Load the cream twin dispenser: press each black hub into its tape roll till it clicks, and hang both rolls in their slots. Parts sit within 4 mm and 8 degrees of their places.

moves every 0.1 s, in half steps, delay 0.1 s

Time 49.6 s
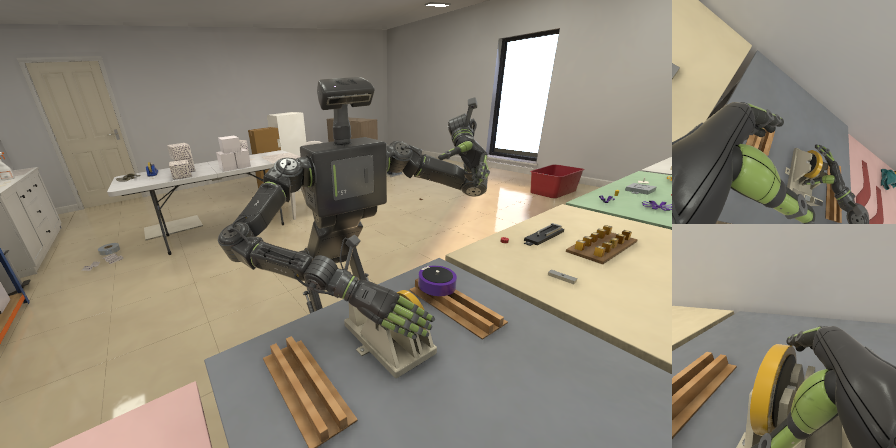C523 R531621399570569518549471418096t517474615i521615619m504616620r488623612l471618591e421594452 L582556471430529434429461558096t515512623i521394624m504394625r487393622l472396602e626594553

Ri500500499r500493505l500495505
Ri500499500
hold
hold
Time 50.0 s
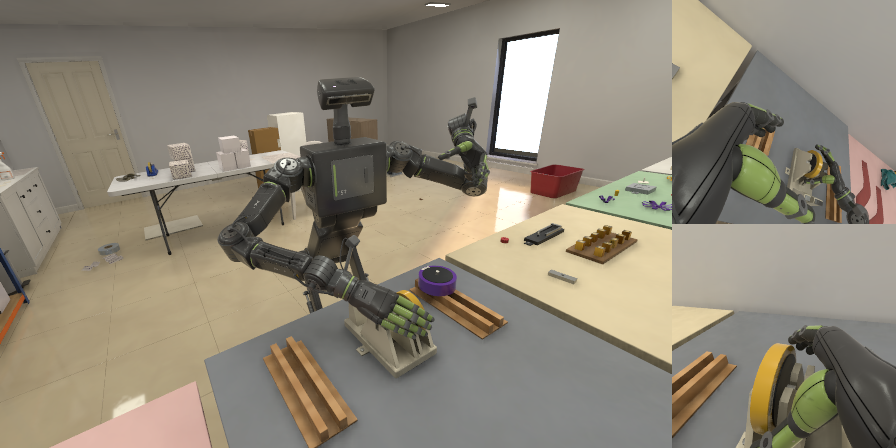C523 R530622399570569518549471418096t517478618i521615619m504616620r488616616l471613596e421594452 L582556471430529434429461558096t515512623i521394624m504394625r487393622l472396602e626594553

hold
hold
hold
hold
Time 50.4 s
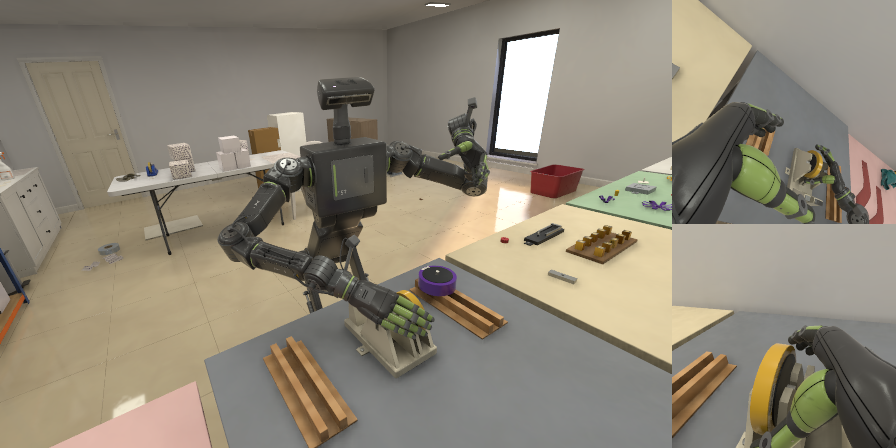C523 R530622399570569518549471418096t517478618i521615619m504616620r488616617l471613596e421594452 L582556471430529434429461558096t515512623i521394624m504394625r487393622l472396602e626594553

hold
R490472504
R484448510499500501500
R490436527493496504500e477462497
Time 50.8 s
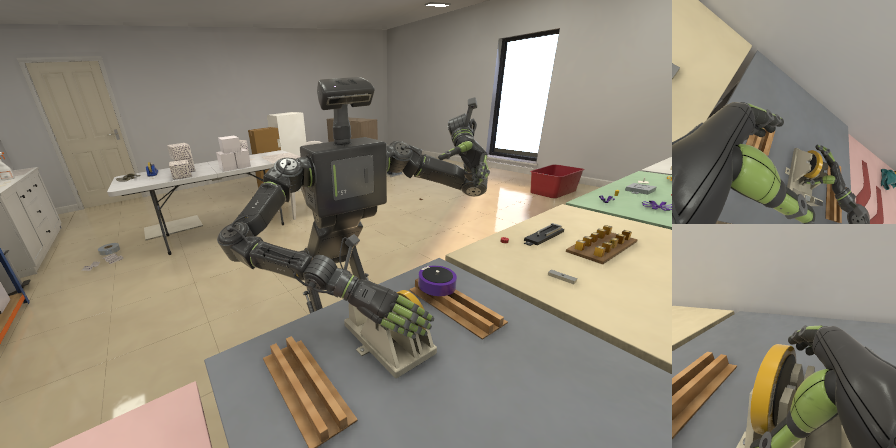C523 R529618399570569517549471418096t517478618i521615619m504616620r488616617l471613596e419591452 L582556471430529434429461558096t515512623i521394624m504394625r487393622l472396602e626594553

R500440545486492509500e482460496
R510454552480490514500
R517470551475486517500
R521480549473484518500
